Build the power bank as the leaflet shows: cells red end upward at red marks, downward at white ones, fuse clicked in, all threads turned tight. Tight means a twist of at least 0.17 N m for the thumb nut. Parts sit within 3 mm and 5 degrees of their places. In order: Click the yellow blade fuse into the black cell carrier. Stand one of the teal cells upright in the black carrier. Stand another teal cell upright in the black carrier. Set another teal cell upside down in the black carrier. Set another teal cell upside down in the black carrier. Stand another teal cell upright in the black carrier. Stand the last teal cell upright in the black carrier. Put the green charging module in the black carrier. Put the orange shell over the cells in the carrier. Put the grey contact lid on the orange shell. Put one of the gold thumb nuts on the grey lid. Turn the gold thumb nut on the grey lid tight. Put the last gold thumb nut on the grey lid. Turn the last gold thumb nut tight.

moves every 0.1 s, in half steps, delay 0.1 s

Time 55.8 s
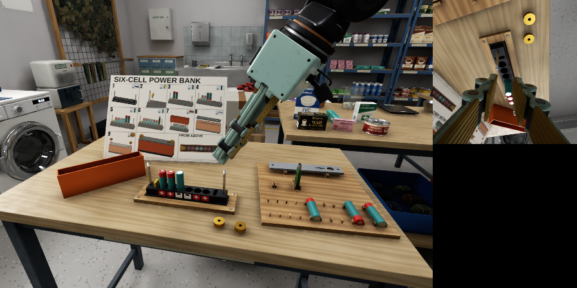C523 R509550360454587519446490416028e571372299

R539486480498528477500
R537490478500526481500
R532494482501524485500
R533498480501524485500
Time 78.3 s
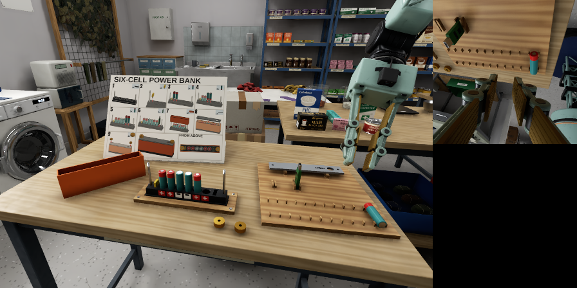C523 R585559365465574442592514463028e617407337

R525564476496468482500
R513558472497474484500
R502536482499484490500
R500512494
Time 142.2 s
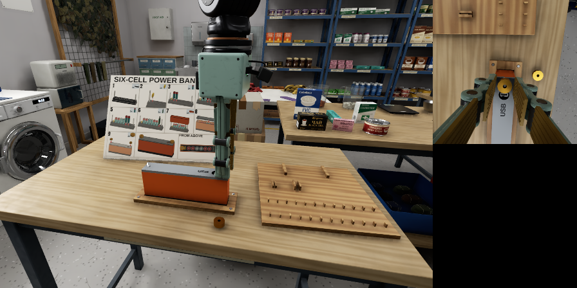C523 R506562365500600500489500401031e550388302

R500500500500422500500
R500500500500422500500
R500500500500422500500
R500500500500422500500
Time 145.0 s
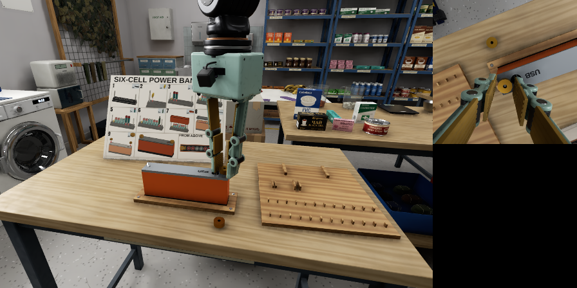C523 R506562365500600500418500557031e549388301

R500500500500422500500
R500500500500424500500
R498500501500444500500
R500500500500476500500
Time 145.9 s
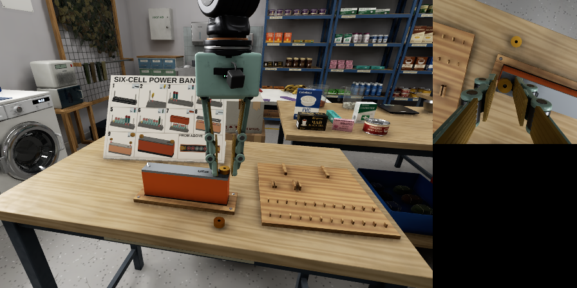C523 R506562365500600500400500497030e549388301

hold
hold
hold
hold
R500500500500522500504
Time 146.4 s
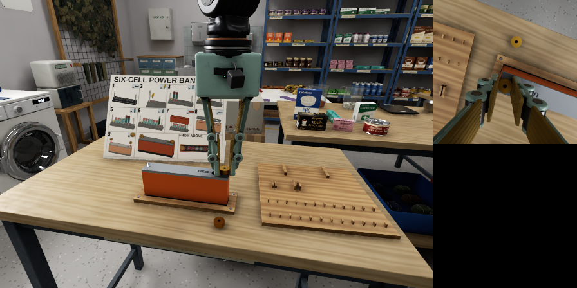C523 R506562365500600500400500497022e550388302

R500500500500554500500
R500500500500572500500
R500500500500578500500
R500500500500578500500
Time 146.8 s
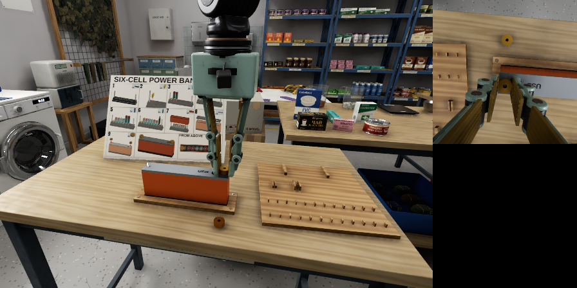C523 R506562365500600500405500531022e549388302

R500500500500578500500
R500500500500578500500
R500500500500578500500
R500500500500578500500
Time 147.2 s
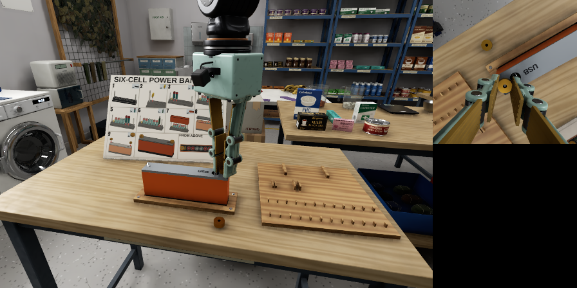C523 R506562365500600500440500580022e549388302

R500500500500578500500
R500500500500578500500
R500500500500578500500
R498500501500578500500
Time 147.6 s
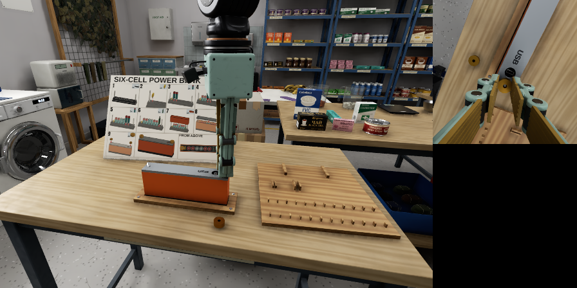C523 R506562365500600500496500600022e549388302

R498500501500578500500
R500500500500580500500
R500500500500580500500
R500500500500580500500
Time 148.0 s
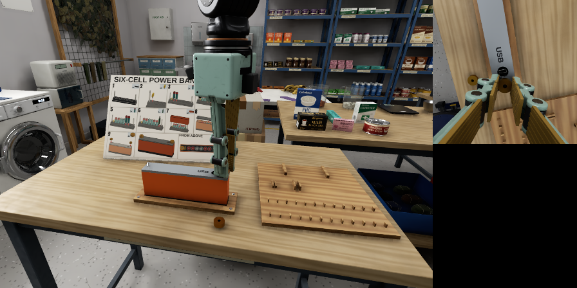C523 R506562365500600500561500579022e549388302

R501500502500580500500
R501500502500582500500
R500500500500582500500
R500500500502580499500
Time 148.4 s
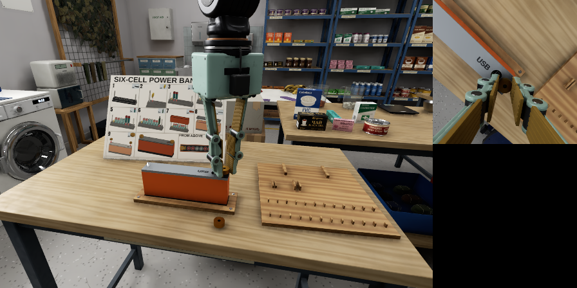C523 R506562365500600499596500528022e550388302

R500500500502580499500
R501500502500582500500
R501500502500582500500
R501500502500580500500
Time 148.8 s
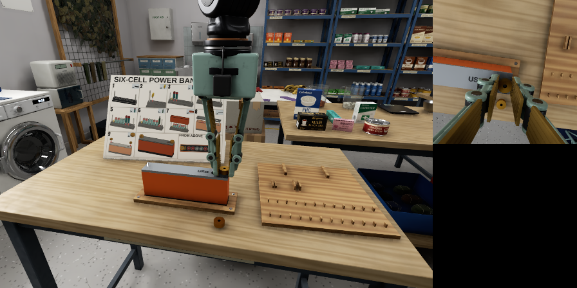C523 R506562365500600499594500466022e550388302

R500500500500580500500
R500500500500580500500
R500500500500578500500
R502500499500578500500
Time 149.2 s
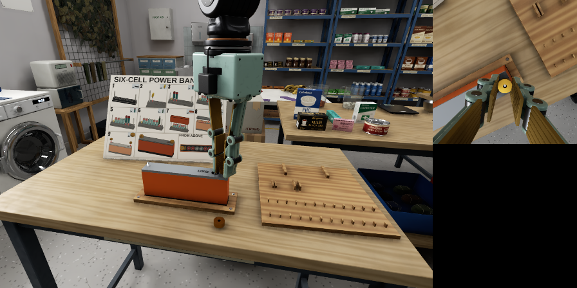C523 R506562365500600499563500422022e550388302

R502500499500578500500
R500500500500578500500
R501500502500578500500
R501500502500578500500
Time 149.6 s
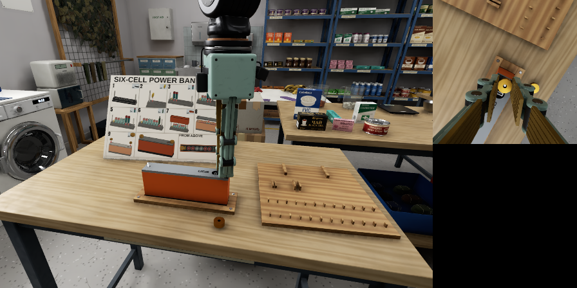C523 R506562365500600500508500400022e550388302

R500500500500578500500
R500500500500576500500
R500500500500576500500
R500500500500554500500
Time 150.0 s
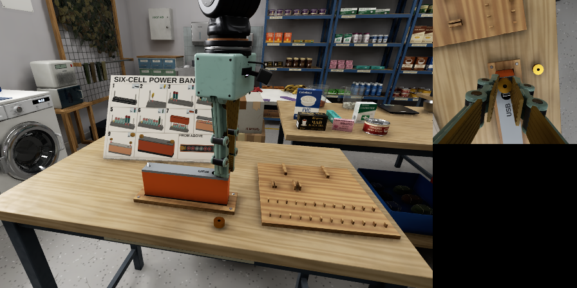C523 R506562365500600500450500414022e550388302

R500500500500522500500
hold
hold
R500500500500500500510
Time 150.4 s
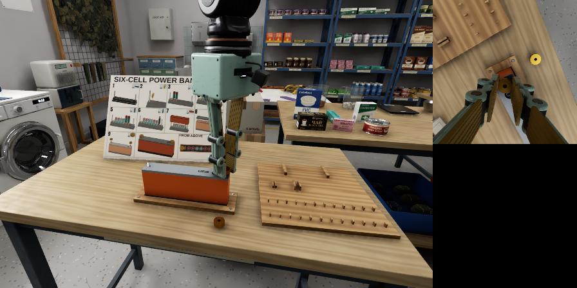C523 R506562365500600500430500429022e550388302

R500500500500500500509
hold
hold
R500500500500490500500
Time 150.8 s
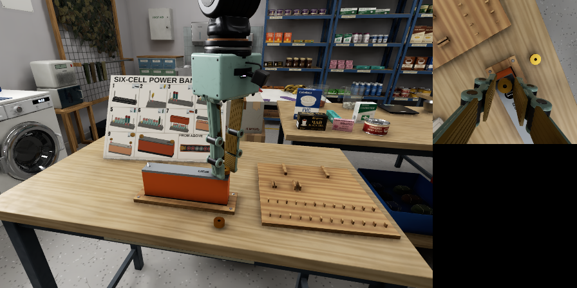C523 R506562365500600500430500429031e550388302

R500500500500460500500
R500500500500432500500
R500500500500422500500
R500500500500422500500
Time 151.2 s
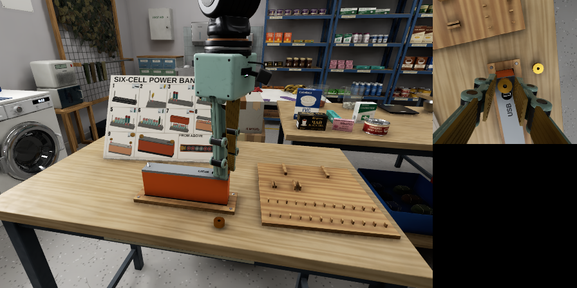C523 R506562365500600500460500408031e550388302

R500500500500420500500
R500500500500420500500
R500500500500420500500
R500500500500420500500
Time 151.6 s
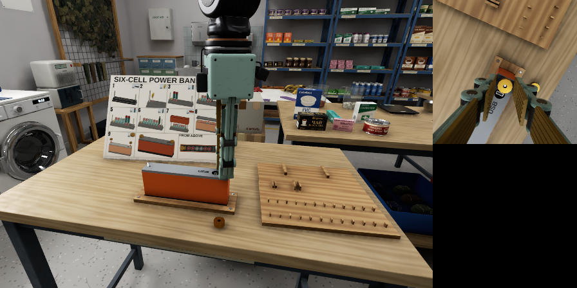C523 R506562365500600500521500402031e550388302

R500500500498420501500
R500500500498420501500
R501500502500420500500
R500500500500420500500
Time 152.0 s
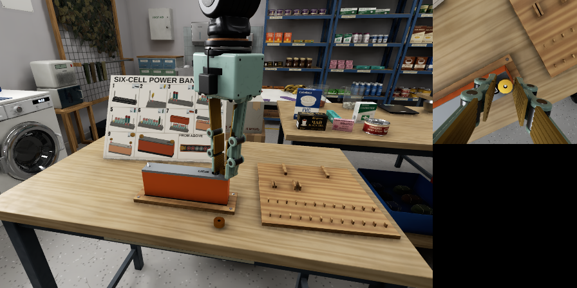C523 R506562365500600499574500433031e550388302

R500500500500420500500
R500500500500422500500
R499500498500420500500
R500500500500420500500
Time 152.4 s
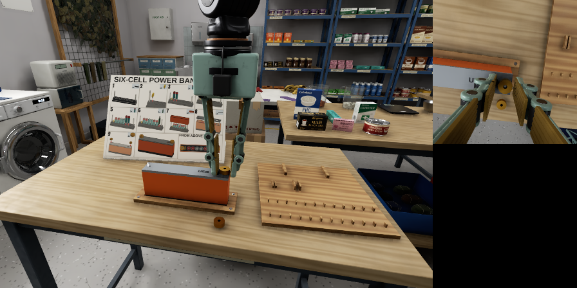C523 R506562365500600499599500488031e550388302

R500500500500420500500
R500500500500420500500
R500500500500420500500
R500500500500420500500
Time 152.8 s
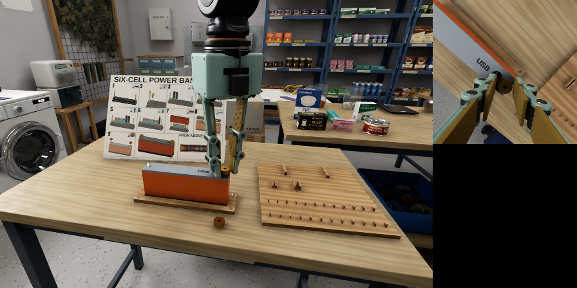C523 R506562365500600499587500549031e549388302

R500500500500420500500
R500500500500422500500
R500500500500420500500
R500500500500420500500
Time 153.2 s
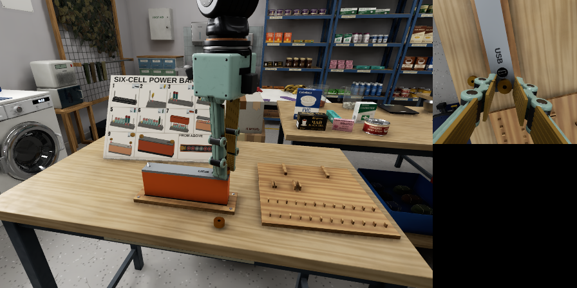C523 R506562365501600500543500590031e549388302

R500500500500428500500
R500500500500458500500
hold
hold
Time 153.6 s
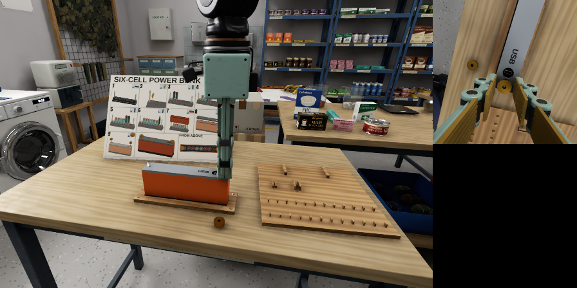C523 R506562365501600500502500600031e549388302

R500500500500502500484
hold
hold
hold
